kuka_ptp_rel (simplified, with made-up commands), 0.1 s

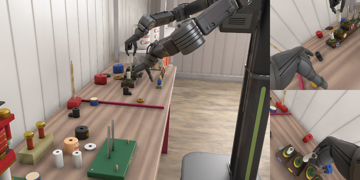R joints 62 41 -80 99 39 -62 55, 564 -135 174, -3 -1 -100, 98 18 -3, 9, tips 14 23 104, 13 52 105, 6 37 56, -8 35 49, -18 34 45. L joints 52 49 -90 113 22 -47 81, 454 99 103, -6 -27 -96, -99 17 2, 61, tips 13 10 103, 12 -89 104, 5 -36 62, -8 -34 56, -18 -33 50. Torso joints 765. Base. Camera 249 1355 507, 18 -92 -34, -98 -19 1

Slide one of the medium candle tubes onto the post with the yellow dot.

R: PTP_REL {A1 -1.10, A2 -0.50, A3 -0.30, A4 -1.24, A5 -1.13, A6 1.24, A7 0.20}
R: GRIP(0.0)
